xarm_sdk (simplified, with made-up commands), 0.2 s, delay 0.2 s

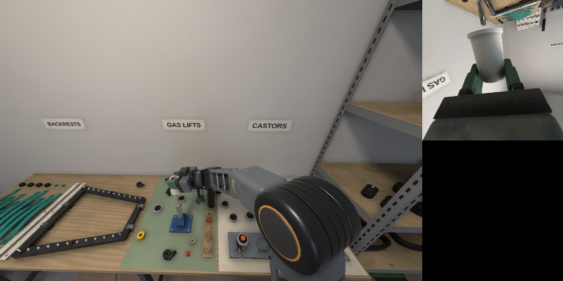R 467 336 326, 29 88 -37, -95 31 -1, 43. Base. Camera 31 169 766, 87 2 -49, 2 -100 0
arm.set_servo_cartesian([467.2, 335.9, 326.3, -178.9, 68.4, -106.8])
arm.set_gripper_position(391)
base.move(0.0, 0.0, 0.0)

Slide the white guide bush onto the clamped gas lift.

arm.set_servo_cartesian([467.0, 336.0, 317.5, -178.9, 68.4, -106.9])
arm.set_gripper_position(301)
